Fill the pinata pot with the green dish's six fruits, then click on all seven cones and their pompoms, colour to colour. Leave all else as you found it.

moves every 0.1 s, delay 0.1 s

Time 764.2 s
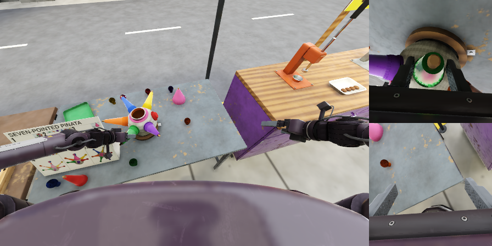C557 R601620321474580554592537490110e629542212 L422665332529583548404524516051e372556251 E500557

hold
L499500499500500500496
hold
hold
L499499498
L499499497
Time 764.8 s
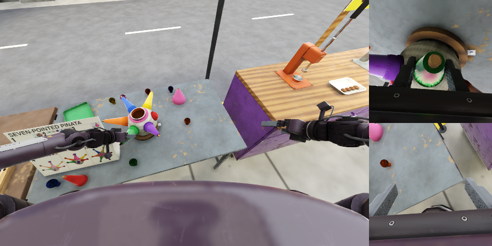C557 R601620321474580554592537490110e629542212 L422665332529583548404524517047e372556251 E500557

L498498496
L498498495
hold
hold
L500498497500500500506
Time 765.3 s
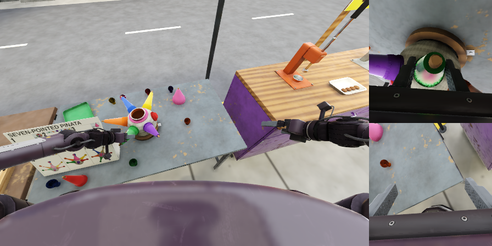C557 R601620321474580554592537490110e629542211 L421665331529583548404524517047e372556250 E500557

hold
hold
hold
hold
hold
L500498497500500500520
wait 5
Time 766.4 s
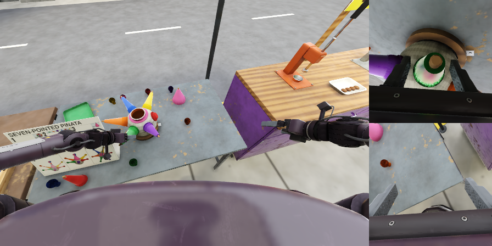C557 R601620321474580554592537490110e629542212 L421665331529583547404524517066e372556250 E500557

hold
hold
L493481489
L486463477500501502500
L483464472500507512500
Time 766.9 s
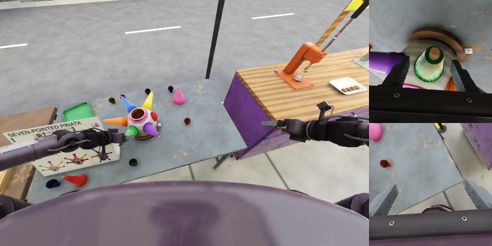C557 R601620321474580554592537490110e629542211 L418657326528583547404523517066e371553239 E500557

L482475472500513522508
L480485472498515526500
L477493470496516527500
L476501469495517526500
L476506467494517525500
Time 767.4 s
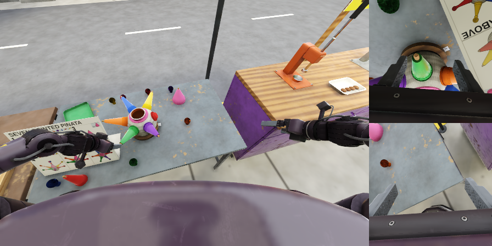C557 R601620321474580554592537490110e629542212 L407650311500592539412481544074e371550227 E500557

L475509467493517525500
L476512468492517525500
L476515469490516525500
L477516471489516524500
L477517472488516523500
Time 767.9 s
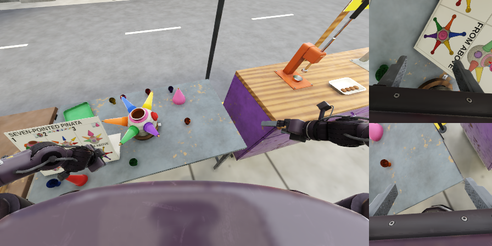C557 R601620321474580554592537490110e629542212 L395656296470591530443458570074e371549227 E500557

L477518472486515523500
L476519472485514522500
L476519474484514522500
L476520474483514522500e504523544
L476519476482513521500e509530553
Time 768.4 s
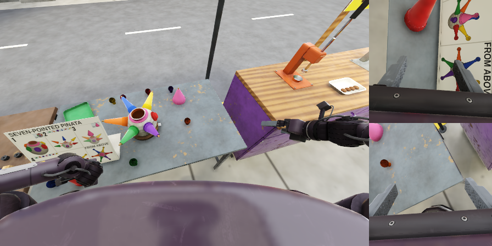C557 R601620321474580554592537490110e629542212 L381668279438576518489469594074e371557245 E500557

L475517481482511520500e515539549
L477517482483509518500e519543538
L480514487485507514500
L483510492488505511500
L489505495494502507500
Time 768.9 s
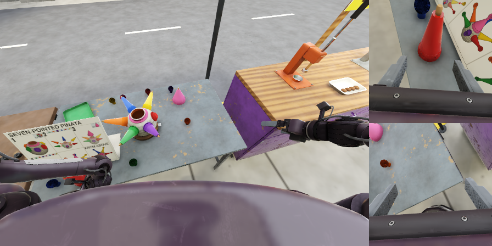C557 R601620321474580554592537490110e629542212 L369676271420559510512498599074e380575262 E500557

hold
L499500499
hold
L498501500
L488506504
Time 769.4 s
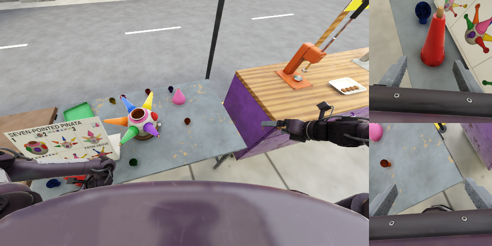C557 R601620321474580554592537490110e629542212 L368677271418557510512500599074e381576263 E500557

L477512507
L472513507500500499500
L474512505
L479509503
L484507502
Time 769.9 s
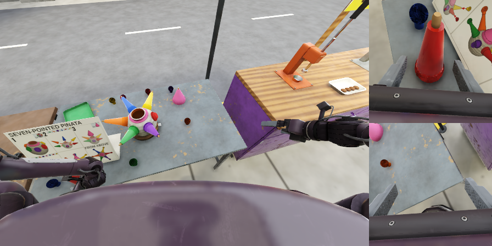C557 R601620321474580554592537490110e629542212 L355683275418557509512500599074e379570264 E500557

L488505501
L491504500500500500496e499499499
Le499501497
L498500499
hold
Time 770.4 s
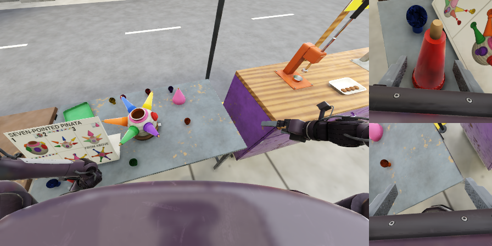C557 R601620321474580554592537490110e629542212 L351685275419557509512500599074e379570263 E500557

hold
L501500499500500500496
hold
L500499499500500500496
hold
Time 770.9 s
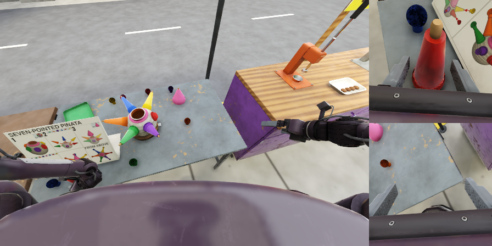C557 R601620321474580554592537490110e629542212 L351685275419557509512500599062e378570263 E500557

L500500499500500500496
L500500499
L500500499500500500496
hold
L500499499500500500496
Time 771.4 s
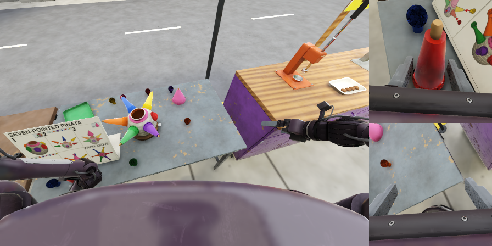C557 R601620321474580554592537490110e629542212 L351685275419557509512500599054e379570263 E500557

hold
L500499499500500500496
hold
L500500500500500500496
hold
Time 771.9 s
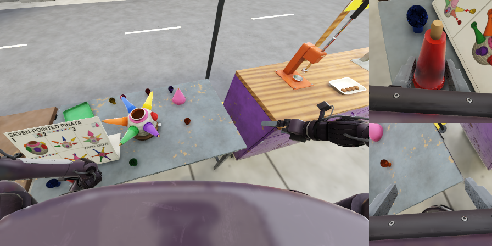C557 R601620321474580554592537490110e629542212 L351685275419557509512501599047e378570263 E500557

L500500499500500500496
hold
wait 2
L500480499504498499500
L501462500509494497500e480467461
L507461503517489494500e482468450
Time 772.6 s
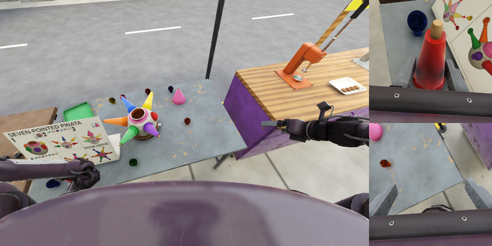C557 R601620321474580554592537490110e629542211 L351677275420559509507494600046e374563255 E500557

L511466507523485493500e489477455
L515470513526483493500e495486470
L518473516525482493500
L521477518525481492500
L521480518524481491500
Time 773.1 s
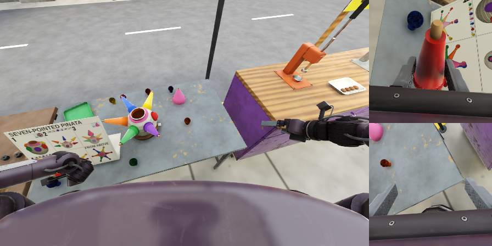C557 R601620322474580554592537490110e629542213 L360661283425565513472452583046e371555241 E500557

L523481518524481491500
L524482518524480491500
L524484519523479491500
L523486519522480491500
L518490515517485494500
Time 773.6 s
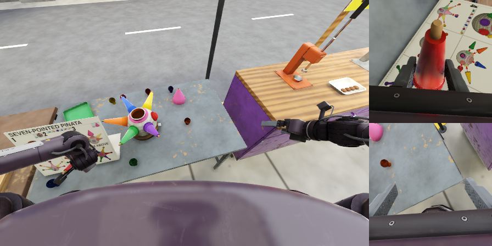C557 R601620321474580554592537490110e629542212 L374652294432571517438432539046e372556249 E500557

L513494510511490496500e502501517
L510496507508492496500e505494519
L509495506508492496500e504487521
L508495506508492496500e506487519
L512494509510490495500e506487522
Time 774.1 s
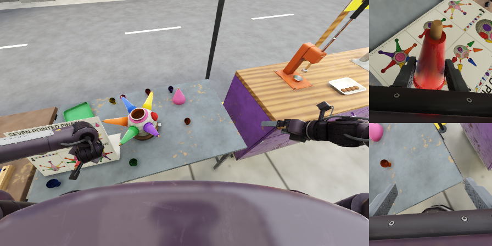C557 R601620321474580554592537490110e629542212 L380649299435573518428432515046e374552258 E500557

L520491515515484493500e511485532
Re500499503 L525489520519480491500e515483534
L527490521520478489500e515484531
L527489521520477489500e514487524
L527490520520477488500e515488524
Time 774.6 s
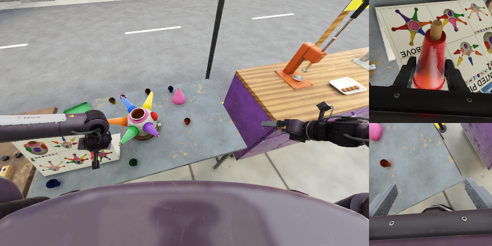C557 R601620321474580554592537490110e628542212 L393644309440578521421449466046e381544273 E500557

L527492521520477488500e515491522
L527492522519477488500e514494519
L527493521518477488500e513497517
L528493522518477488500e514494517
L528494522518476487500e517489518
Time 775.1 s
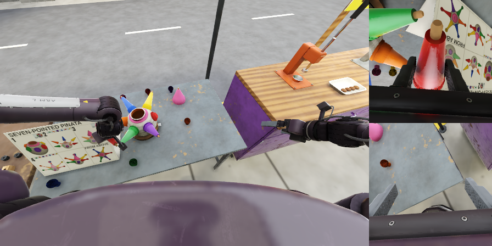C557 R601620321474580554592537490110e629542212 L408640322448582525440486421046e388541284 E500557

L527494522518476487500e516492516
L528494522517476487500e519493517
L528495521516476487500e520491517
L527496522516475486500e517496514
L527497523515475486500e514502512
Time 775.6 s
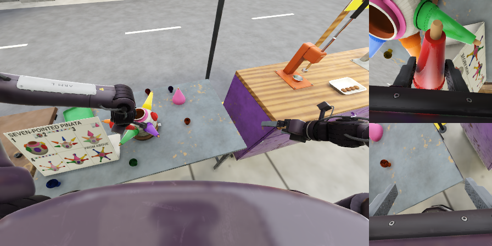C557 R601620321474580554592537490110e628542212 L424637335456585530484525405046e398536293 E500557

L527498522514475486500e514505512
L527498522514475486500e515505512
L529500524513477487500e520503514
L534501528511482489500e527503517
L539503532507488492500e535506520
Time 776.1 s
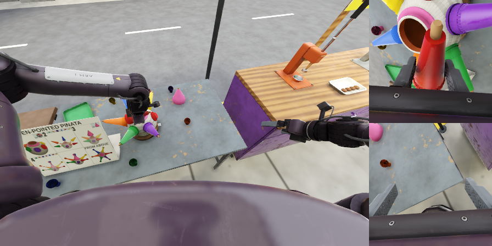C557 R601620321474580554592537490110e628542211 L441637349463587533533546417046e409538301 E500557

L543507536503494496500e545510522
L544512538
L543519537
L537528533
L528537526
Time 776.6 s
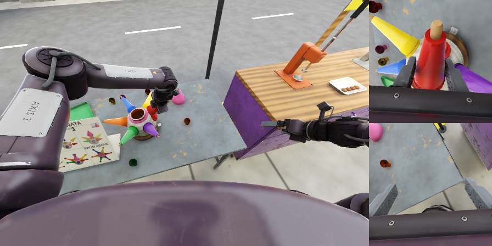C557 R601620321474580554592537490110e628542211 L464646369464587533539546420046e436548310 E500557

L517540517
L506536509
L499527503
hold
L497502499
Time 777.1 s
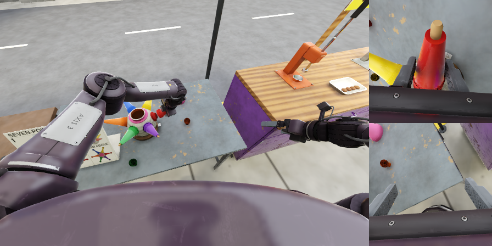C557 R600620321474580554592537490110e628542211 L469663375464587533539546420046e447561310 E500557

hold
hold
hold
hold
L498499497
L497499497
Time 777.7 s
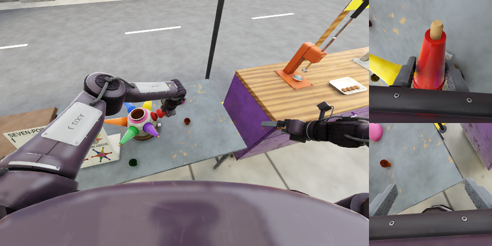C557 R600620321474580554592537490110e628542211 L468663375464587533539546420046e447561310 E500557

hold
hold
hold
L494502498
L488505497500499500500
L486505496e496500500
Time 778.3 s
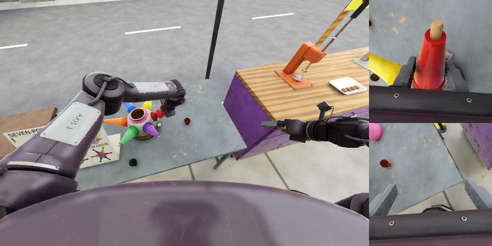C557 R600620321474580554592537490110e628542211 L466664374464587533539546420046e444561310 E500557

L487504496
L489503496
L488503496
L488502496
L488501496
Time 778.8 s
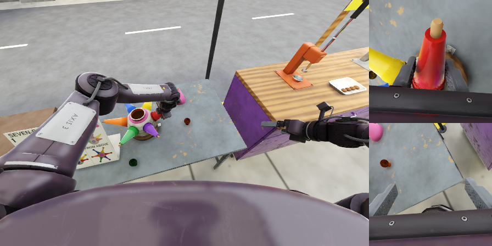C557 R601621321474580554592537490110e628542211 L461666373465587533539546421046e440561310 E500557

L484502496
L485503496
L489503496
hold
hold
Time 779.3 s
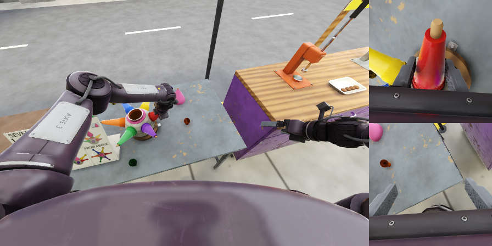C557 R600621321474580554592537490110e627542211 L457666372465587534539547421046e436560310 E500557

L488504496
L485505495
L483505495e492508498
L483506495e494509498
Le500508499
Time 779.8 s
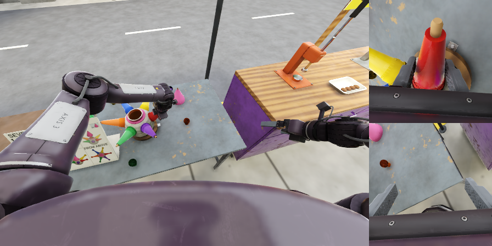C557 R600620321474580554592537490110e626542211 L456666372466587535539547421046e432560310 E500557

L484506495
L489504496
L495501498
L499499499
L502498499
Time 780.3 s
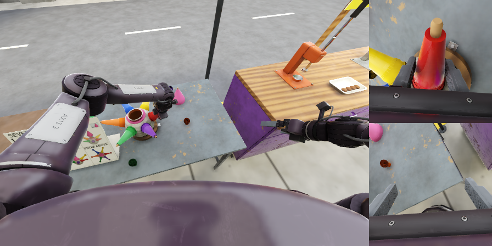C557 R600620321474580554592537490110e627542211 L457666372465587534539547421046e435561310 E500557

L502497499
hold
hold
hold
hold
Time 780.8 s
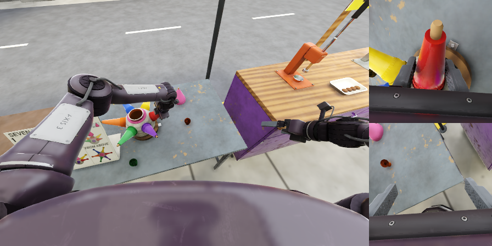C557 R601620321474580554592537490110e628542211 L458666372464587533539547421046e437562310 E500557

hold
L503497499500500500520
hold
hold
hold
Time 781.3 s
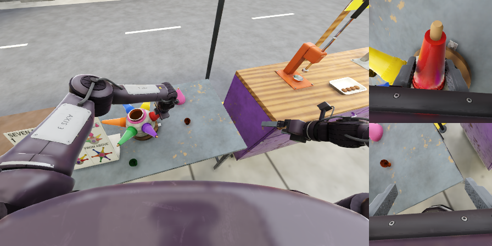C557 R601620321474580554592537490110e628542211 L459666372463587533539547421046e438562310 E500557

hold
hold
L498500499
hold
hold
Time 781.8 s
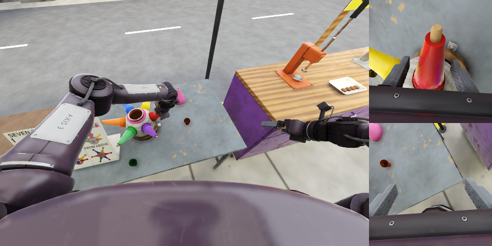C557 R601620321474580554592537490110e628542211 L459665372464587533539547421066e438562310 E500557

hold
hold
L506482492
L512465487500500499540
L511454488500500500540
L507451491500500500540e496470502
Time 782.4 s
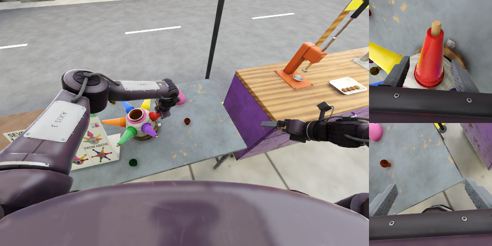C557 R601620321474580554592537490110e628542211 L462656369464587533540546421066e435555310 E500557

L504452495500500500540e500465500
L499457498500500500535e502465499
L496465501e503470498
L495473502e501478497
L496484501
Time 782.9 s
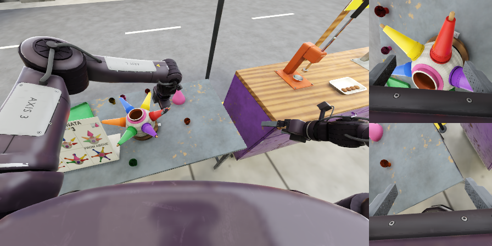C557 R601620321474580554592537490110e628542211 L463633368464587534539547421110e433537309 E500557

hold
hold
hold
hold
B505501500
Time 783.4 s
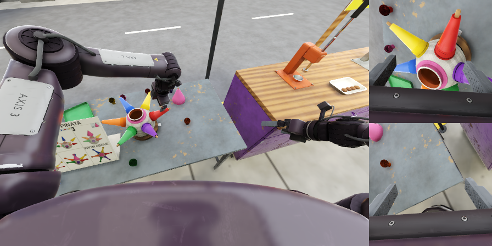C557 R601620321474580554592537490110e628542211 L463630369464587533539546421110e433536309 E500557

B514503500
B523506500
B531508500
B538509500
B543510499
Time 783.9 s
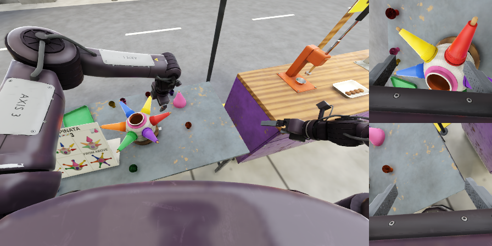C557 R600620322474580554592537490110e628542213 L463630370464587533539546421110e433537310 E500557

B546511499
B547512499
B545511499
B542510500
B537509500
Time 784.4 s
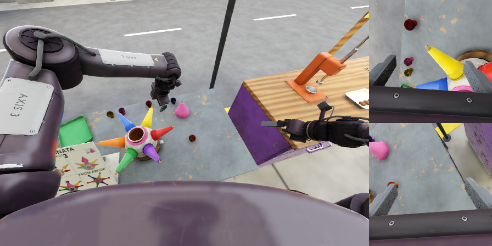C557 R601620320474580554592537490110e629542208 L463630369464587533540546421110e434536306 E500557

B531508500
B523506499
B514504500
hold
hold
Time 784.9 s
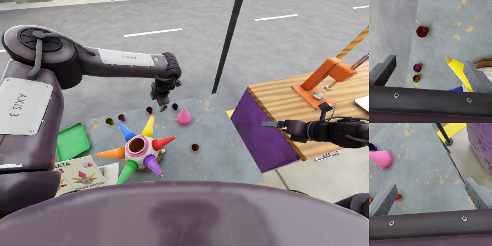C558 R601620320474580554592537490110e628542208 L463630368464587533539546421110e434536307 E500557

hold
hold
hold
hold
hold
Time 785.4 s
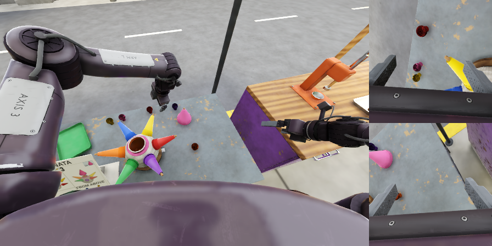C557 R600620321474580554592537490110e628542211 L463630369464587533540546421110e433536309 E500557

hold
hold
hold
L509515495503497490500
L520531492506495480500
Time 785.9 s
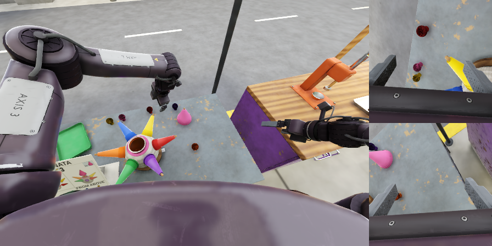C557 R600620321474580554592537490110e628542211 L464633368469589534544546422110e431538309 E500557

L524538490506494475500
L526538491506493473500
L529539493505492472500e475531492
L530538495504493472500e477533491
L528535499503494473500e483533491
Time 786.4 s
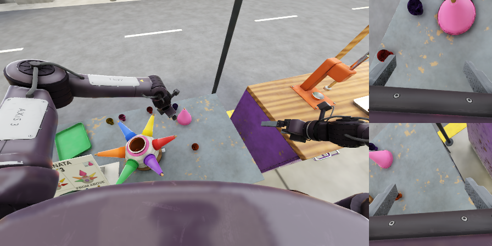C557 R601620321474580554592537490110e628542211 L480654365508590542571524434110e416554305 E500557

L525532502503494475500e488533491
L520525506502495479500e494528493
L515517508501497484500
L508509505501499491500
L502502501501500496500
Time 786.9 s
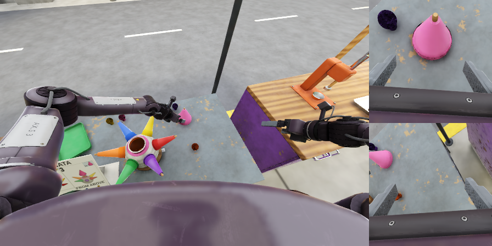C557 R601620321474580554592537490110e628542211 L490666368533582546580501440110e414566302 E500557

hold
hold
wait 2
L500500499
hold
hold
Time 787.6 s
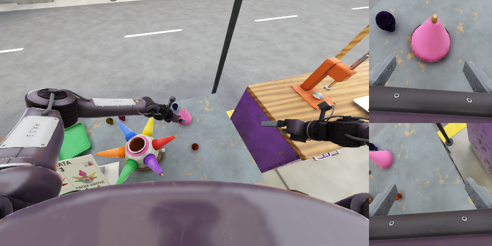C557 R601620321474580554592537490110e628542211 L490666368535582546580500440110e413566302 E500557

hold
L505508508
L512517516500499500500
L516520519
L515519520
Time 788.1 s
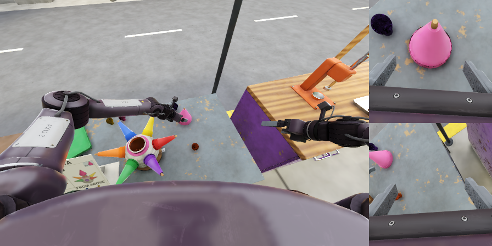C557 R601620321474580554592537490110e628542211 L495673374534582546581500441110e422571304 E500557

L512518517
L510515514
L508511511
L506508508
L505506507
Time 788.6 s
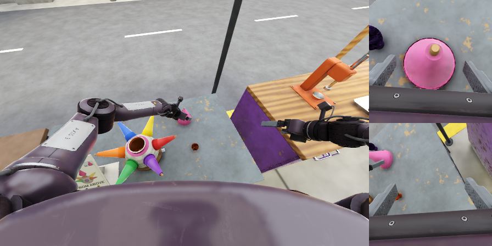C557 R601620321474580554592537490110e628542211 L501681382534582546581500441110e435579305 E500557

L504505505500500500496
L502502502
hold
hold
hold
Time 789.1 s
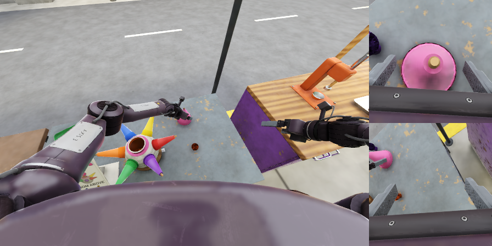C557 R600620321474580554592537490110e628542211 L502683384534582546581500441105e439581304 E500557

L498499499500500500496
hold
L499499499500500500496
hold
L499499498500500500496
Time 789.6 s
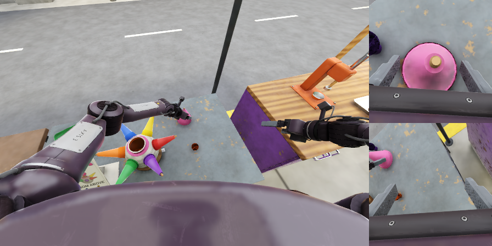C557 R601620321474580554592537490110e628542211 L502683384534582546581500441097e439581304 E500557

hold
L499499499500500500496
hold
L500499499501500500496
hold
